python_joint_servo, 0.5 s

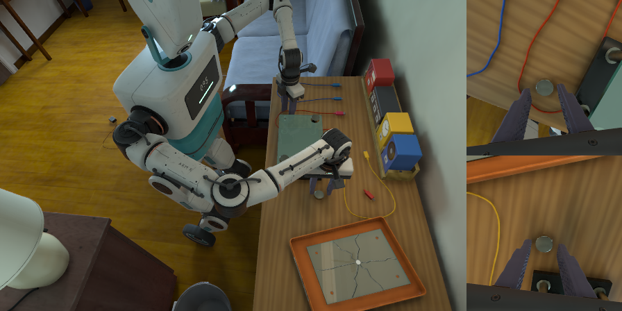R joints 85 14 -88 67 85 -89 -52, 550 -72 44, 0 0 -100, -97 -25 0, 44. L joints 109 60 -119 128 -90 74 111, 352 247 45, 0 0 -100, 72 -70 -1, 45. Torso joints 297. Base. Camera 524 -527 861, -31 50 -81, 92 37 -12
right.servo_j([1.477, 0.252, -1.539, 1.177, 1.483, -1.545, -0.903])
right.gripper.move(0.044)
left.servo_j([1.895, 1.044, -2.081, 2.227, -1.579, 1.299, 1.942])
left.gripper.move(0.045)
torso.move(0.297)
base.move(0.000, 0.000, 0.000)

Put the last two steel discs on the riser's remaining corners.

right.servo_j([1.485, 0.250, -1.567, 1.176, 1.495, -1.525, -0.915])
left.servo_j([1.907, 1.034, -2.109, 2.224, -1.585, 1.277, 1.961])
torso.move(0.296)
